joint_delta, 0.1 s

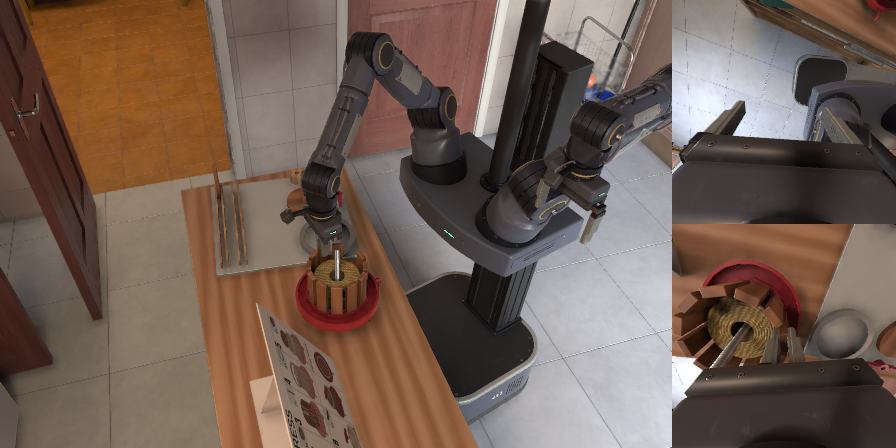R joints -26 50 -7 85 -16 53 34, 507 -34 143, 0 0 -100, -4 -100 0, 10. L joints -4 -33 -10 110 -25 100 -9, 180 360 404, 0 0 -100, 0 -100 0, 110. Torso joints 530. Base. Camera 1014 874 1233, -37 -62 -69, -85 52 0

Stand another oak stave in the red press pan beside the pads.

R500504498501498495501490 B500500500
